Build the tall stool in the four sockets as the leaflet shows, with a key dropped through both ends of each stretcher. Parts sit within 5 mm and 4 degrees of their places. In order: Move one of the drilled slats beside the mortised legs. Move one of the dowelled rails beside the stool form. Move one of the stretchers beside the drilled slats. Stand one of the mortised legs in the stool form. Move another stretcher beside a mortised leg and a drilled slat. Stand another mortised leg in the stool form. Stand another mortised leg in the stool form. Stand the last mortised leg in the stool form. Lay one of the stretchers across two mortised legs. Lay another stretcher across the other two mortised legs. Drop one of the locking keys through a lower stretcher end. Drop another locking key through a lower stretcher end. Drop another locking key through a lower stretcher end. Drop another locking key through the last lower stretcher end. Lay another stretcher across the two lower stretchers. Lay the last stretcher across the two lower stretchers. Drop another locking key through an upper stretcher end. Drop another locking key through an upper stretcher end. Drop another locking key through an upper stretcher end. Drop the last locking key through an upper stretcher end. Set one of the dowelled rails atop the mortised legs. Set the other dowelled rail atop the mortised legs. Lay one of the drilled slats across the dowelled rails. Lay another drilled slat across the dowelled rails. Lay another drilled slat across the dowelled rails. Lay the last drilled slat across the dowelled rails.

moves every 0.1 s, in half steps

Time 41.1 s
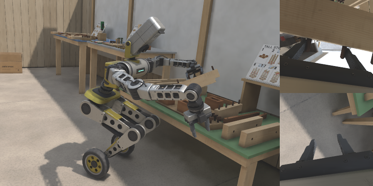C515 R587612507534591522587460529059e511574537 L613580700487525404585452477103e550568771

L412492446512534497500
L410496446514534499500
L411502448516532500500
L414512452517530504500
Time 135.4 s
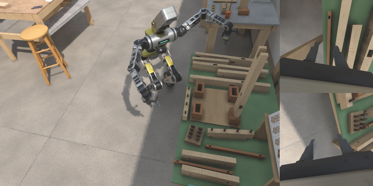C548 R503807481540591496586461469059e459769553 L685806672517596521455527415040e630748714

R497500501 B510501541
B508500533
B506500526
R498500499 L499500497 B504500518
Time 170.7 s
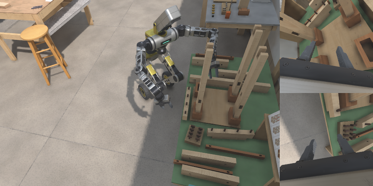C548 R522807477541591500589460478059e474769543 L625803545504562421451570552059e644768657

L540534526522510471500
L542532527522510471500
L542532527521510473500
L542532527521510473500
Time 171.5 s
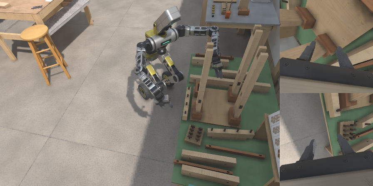C548 R522807477541591500589460478059e474769543 L643816557522579443489560579059e644764659

L539524528523510474500
L537522529525510475500
L534520530525510475500
L534520530525510475500
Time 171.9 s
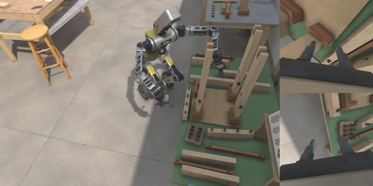C548 R522807477541591500589460478059e474769543 L650820562532583454504547588059e644763658

L531520528526510477500e498486492
L527518530527510478500e498488492
L525516529527510478500e497492489
L524520531527510478500
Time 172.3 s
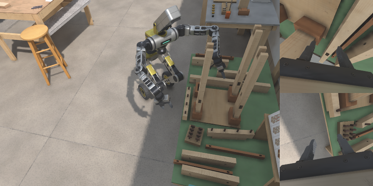C548 R522807477541591500589460478059e474769543 L657825570544584469519525595059e643761656

L522516530527508478500
L519516528526508482500
L514512521523506487500
L509508514515502492500
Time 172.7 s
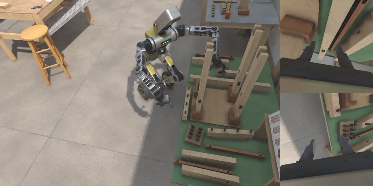C548 R522807477541591500589460478059e474769543 L661828575554582482527503596059e643761653

L503502506
L501502503501500498500
L500500500
hold
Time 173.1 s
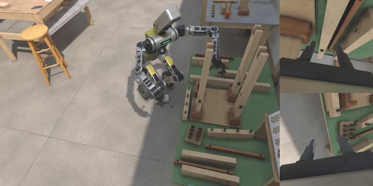C548 R522807477541591500589460478059e474769543 L662828576555582484527500596059e643761653

hold
hold
L501502498
hold
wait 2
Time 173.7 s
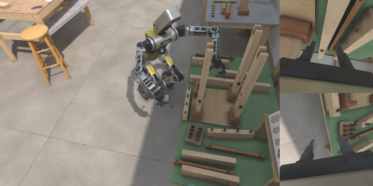C548 R522807477541591500589460478059e474769543 L662829576555582484527500596059e642761653

L514524494
L531548489
L540560489
L539556491
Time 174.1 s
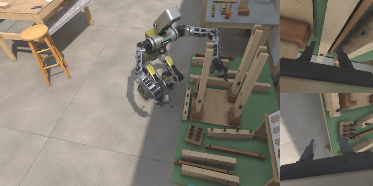C548 R522807477541591500589460478059e474769543 L668838574555582484527500596059e642766650

L537554490
L533550488
L525540491
L521530495
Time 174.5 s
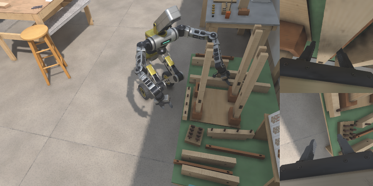C548 R522807477541591500589460478059e474769543 L675848572555582484527500596059e640772646

L514520496
L509514496
L505506498
hold
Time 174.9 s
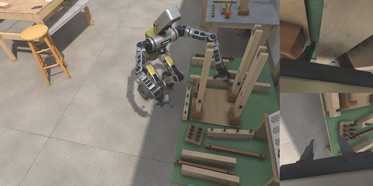C548 R522807477541591500589460478059e474769543 L677851572555582484527500596059e639774645

hold
hold
L500500500500500500460
L500500500500500500460
L500500500500500500460
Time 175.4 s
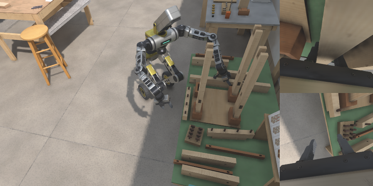C548 R522807477541591500589460478059e474769543 L677851572555582484527500596037e639774645

L499500502500500500490
L500494500500500500490
L500484500500500500490e502484501
L500468500
L499452497
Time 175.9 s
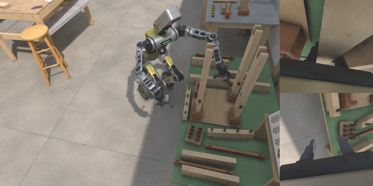C548 R522807477540591500589461478059e474769543 L677850572555582484528500596038e639772645

L501456498
L498470499
hold
hold
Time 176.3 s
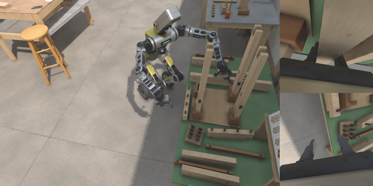C548 R522807477541591500589460478059e474769543 L677843572555582484527500596038e640769646

hold
L489472499498496504500
L478446499495492509500
L468418496491488513500
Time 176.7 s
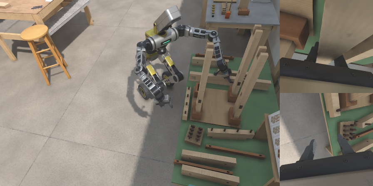C548 R522807477540591500589461478059e474769543 L674839572553584485525502597038e641767648

L462406498489484517500
L457398495487482520500
L453398495487482520500e503458515
L449402493486482522500e501458512
